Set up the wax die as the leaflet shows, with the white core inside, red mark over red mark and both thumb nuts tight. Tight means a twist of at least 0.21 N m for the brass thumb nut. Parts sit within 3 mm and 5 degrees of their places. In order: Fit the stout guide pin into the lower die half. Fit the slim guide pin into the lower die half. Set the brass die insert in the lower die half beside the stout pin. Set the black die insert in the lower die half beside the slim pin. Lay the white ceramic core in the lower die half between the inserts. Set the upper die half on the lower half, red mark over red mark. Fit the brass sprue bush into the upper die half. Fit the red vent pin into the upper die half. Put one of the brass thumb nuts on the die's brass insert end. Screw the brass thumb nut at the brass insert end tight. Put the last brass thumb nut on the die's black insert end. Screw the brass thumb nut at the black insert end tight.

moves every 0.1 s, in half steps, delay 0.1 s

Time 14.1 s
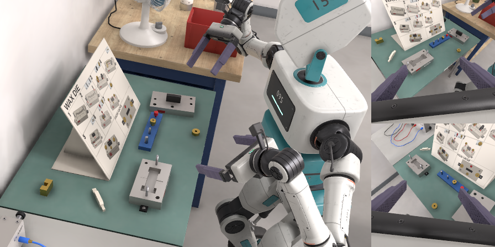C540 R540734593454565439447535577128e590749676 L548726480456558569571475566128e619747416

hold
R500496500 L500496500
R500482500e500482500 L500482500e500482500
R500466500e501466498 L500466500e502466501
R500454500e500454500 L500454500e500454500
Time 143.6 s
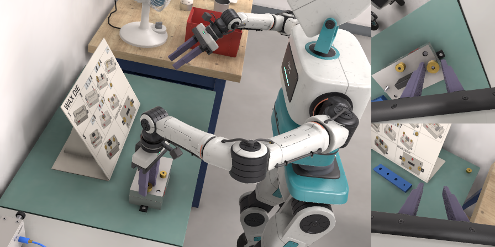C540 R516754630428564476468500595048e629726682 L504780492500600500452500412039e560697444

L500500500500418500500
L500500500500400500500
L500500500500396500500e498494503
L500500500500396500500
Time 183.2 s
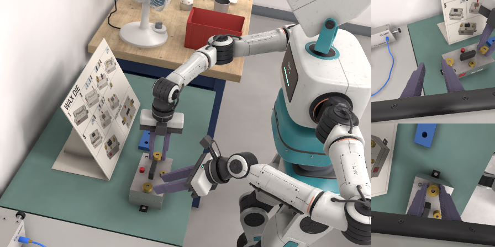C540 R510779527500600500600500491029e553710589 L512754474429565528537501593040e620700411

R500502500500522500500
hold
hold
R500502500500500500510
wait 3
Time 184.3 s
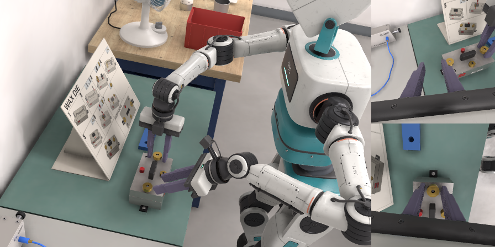C540 R510780527500600500596500473039e553710589 L512754474429565528537501593040e620700411

R500500500500416500500
R500500500500398500500
R498500499500396500500
R498500499500396500500
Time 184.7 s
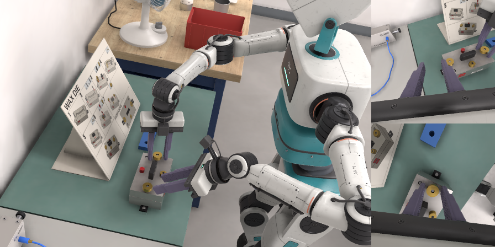C540 R510780527500600500597500525039e553709589 L512754474429565528537501593040e620700411

R500500500500396500500
R500498500500394500500
R500500500500394500500
R500500500500396500500
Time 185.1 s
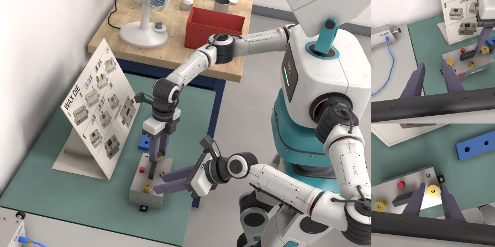C540 R510779527500600501550500587039e552708589 L512754474429565528537501593040e620700411

R500500500500396500500
R500500500498396499500
R500500500498396499500
R499500502500396500500
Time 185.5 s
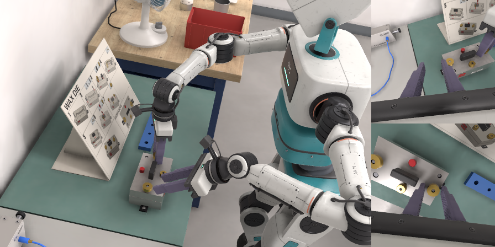C540 R510779527500600500473500596039e552708589 L512754474429565528537501593040e620700411

R500500500500394500500
R501500498500394500500
R500500500500396500500
R500500500500396500500
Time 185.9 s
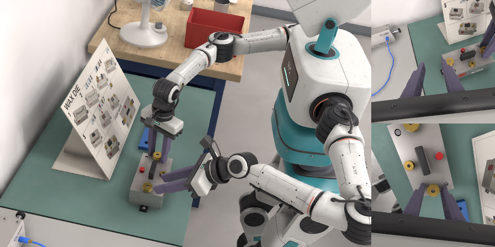C540 R510780527500600500413500548039e552707589 L512754474429565528537501593040e620700411

R500500500500396500500
R500500500500394500500
R500500500500394500500
R500500500500396500500
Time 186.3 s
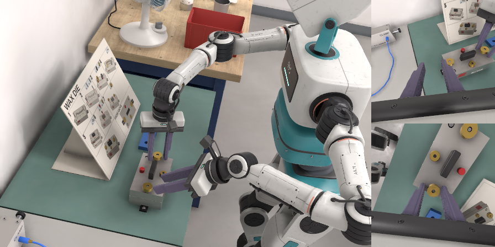C540 R510780527500600500404500472039e552707589 L512754474429565528537501593040e620700411

R500500500500396500500
R500500500501396498500
R500500500501396498500
R500500500500394500500
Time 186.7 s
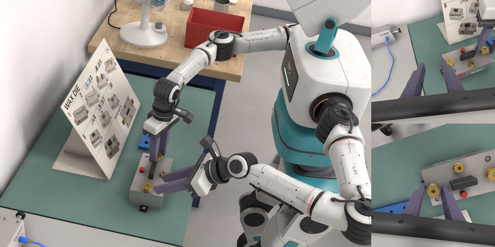C540 R510779527500600500453500412039e552706589 L512754474429565528537501593040e620700411

R500500500500394500500
R500500500500396500500
R500500500500402500500
R500500500500440500500
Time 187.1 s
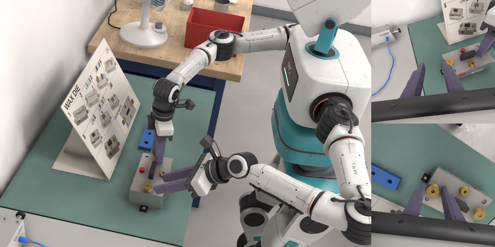C540 R510779527500600500530500405039e552706589 L512754474429565528537501593040e620700411

R500500500500480500500
hold
R500500500500500500461
hold
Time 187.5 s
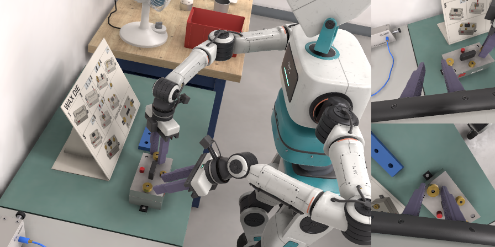C540 R510780527500600500554500416039e552706589 L512754474429565528537501593040e620700411

hold
hold
hold
hold
R500500500500544500500
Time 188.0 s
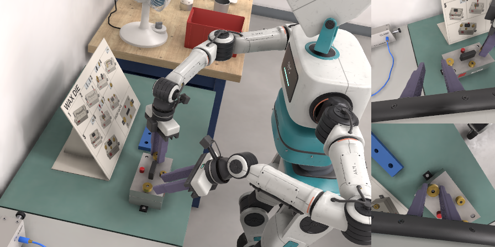C540 R510779527500600500554500416029e552706589 L512754474429565528537501593040e620700411

R500500500500588500500
R500500500500604500500
R500500500500604500500e502510501
R500500500500604500500
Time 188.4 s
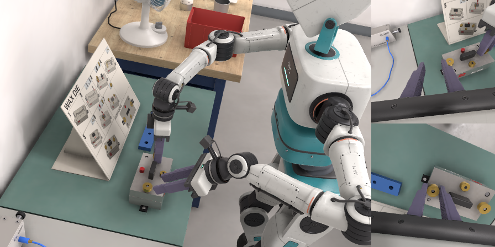C540 R510780527500600500495500400029e552706589 L512754474429565528537501593040e620700411

R500500500500604500500
R500500500500606500500
R500500500500606500500
R500500500500604500500
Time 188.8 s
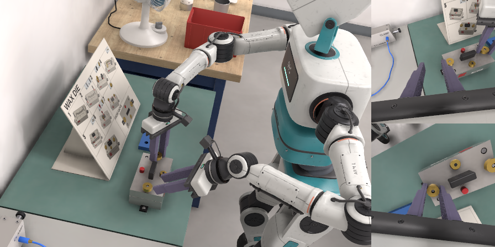C540 R510780527500600500426500433029e552707589 L512754474429565528537501593040e620700411

R500500500500604500500
R500500500500606500500
R500500500500606500500
R502500501500604500500
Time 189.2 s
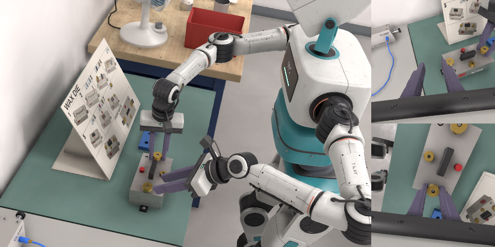C540 R510780527500600500400500506029e552708589 L512754474429565528537501593040e620700411

R502500501500604500500
R502500501500604500500
R502500501500606500500
R502500501500606500500
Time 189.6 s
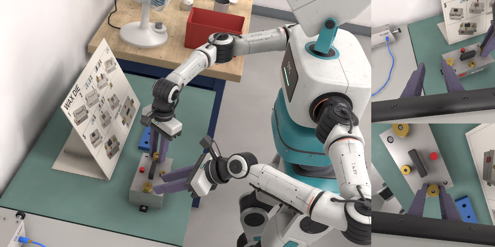C540 R510780527500600500434500575029e552708589 L512754474429565528537501593040e620700411

R502500501500604500500
R502500501500604500500
R502500501500604500500
R502500501500604500500
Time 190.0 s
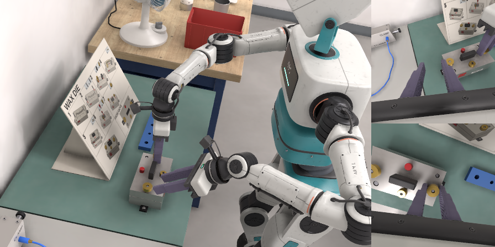C540 R510780527500600500507500600029e552708589 L512754474429565528537501593040e620700411

R503500500500606500500
R503500500500606500500
R501500498500604500500
R501500498500604500500
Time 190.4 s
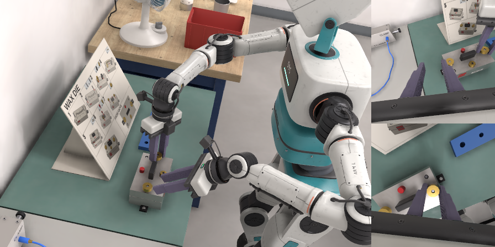C540 R510780527500600500576500565029e552709589 L512754474429565528537501593040e620700411

R501500498500604500500
R501500498500604500500e503514500
R501500498500598500500
R501500498500562500500
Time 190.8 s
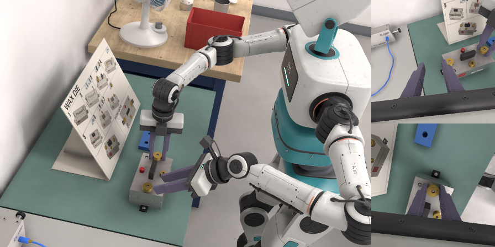C540 R510780527500600500600500492029e553710589 L512754474429565528537501593040e620700411

R500500500500522500500
hold
hold
R500500500500500500510
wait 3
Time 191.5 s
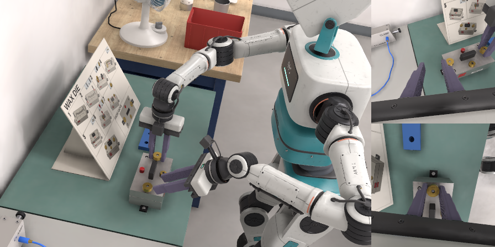C540 R510780527500600500596500474029e553711589 L512754474429565528537501593040e620700411

hold
hold
R500500500500476500500
R500500500500434500500
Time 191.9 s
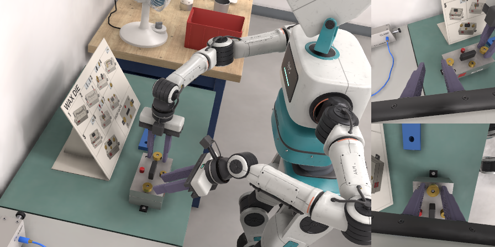C540 R510780527500600500597500474039e553711589 L512754474429565528537501593040e620700411

R500500500500406500500
R500500500500398500500
R500500500500396500500
R500500500500396500500
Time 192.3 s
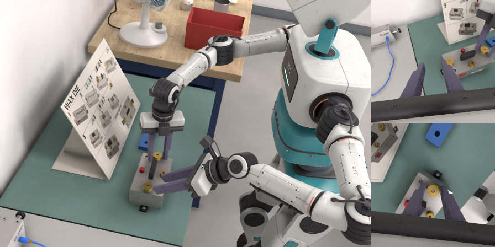C540 R510780527500600500594500534039e553710589 L512754474429565528537501593040e620700411

R500500500500396500500
R500500500500396500500
R500500500500396500500
R498500499500396500500
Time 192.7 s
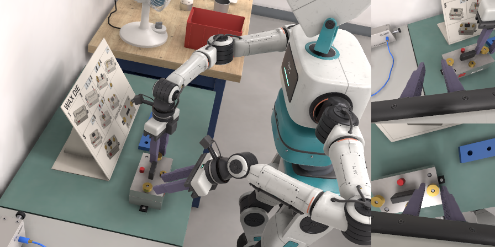C540 R510780527500600501542500591039e553709589 L512754474429565528537501593040e620700411

R497500500498398499500
R500500500498398499500
R502500501500396500500
R500500500500396500500
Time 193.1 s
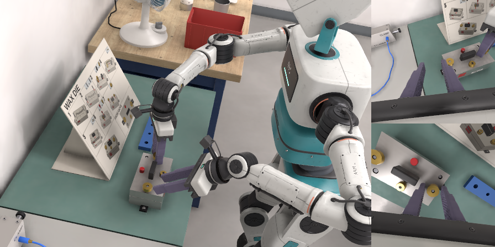C540 R510780527500600500466500594039e552708589 L512754474429565528537501593040e620700411

R500500500500396500500
R500500500500396500500
R500500500500396500500
R500500500500396500500
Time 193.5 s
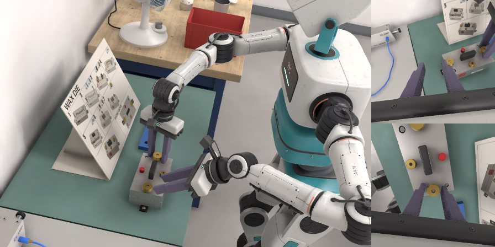C540 R510780527500600500409500542039e552708589 L512754474429565528537501593040e620700411

R500500500500396500500
R500500500500396500500
R500500500498396499500
R500500500500396500500
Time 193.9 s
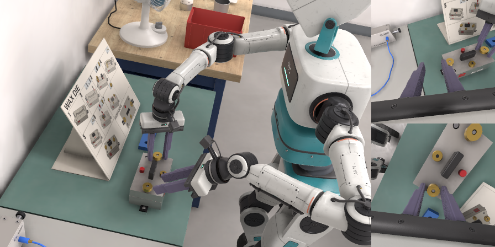C540 R510780527500600500406500465039e552707589 L512754474429565528537501593040e620700411

R500500500500398500500
R500500500500398500500
R500500500500396500500
R500500500500396500500
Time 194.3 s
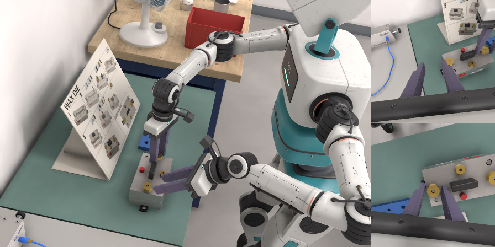C540 R510780527500600500458500409039e552707589 L512754474429565528537501593040e620700411

R500500500500396500500
R500500500500396500500
R500500500500420500500
R500500500500462500500
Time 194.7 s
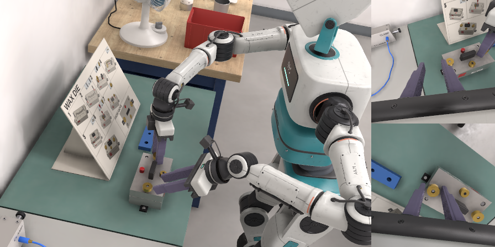C540 R510780527500600500535500406039e552706589 L512754474429565528537501593040e620700411

hold
hold
R500500500502500501461
hold
